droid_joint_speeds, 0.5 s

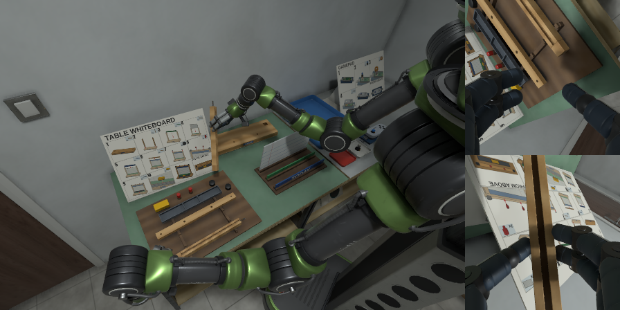R joints -15 23 93 -6 -89 -64, 688 -2 238, 47 63 -61, -14 74 66, 16, tips 0 -17 145, 12 17 146, -12 17 146. L joints 45 18 96 0 -107 -114, 473 496 180, 29 -54 -79, -21 77 -61, 37, tips 0 28 145, 12 -27 146, -12 -27 146. Torso joints 679. Base. Camera 183 557 874, 40 -55 -73, -80 -60 1

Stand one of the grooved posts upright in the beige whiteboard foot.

[0.21, -0.04, -0.01, 0.15, 0.51, -0.73, 0.99, 0.000, 0.000, 0.000, 0.000, -0.002, 0.000, 0.000, 0.000, 0.000, 0.00, 0.00, 0.00, 0.00, 0.00, 0.00, 0.70, 0.000, 0.000, 0.000, 0.000, 0.000, 0.000, 0.000, 0.000, 0.000, 0.000, 0.000, 0.000, 0.000]
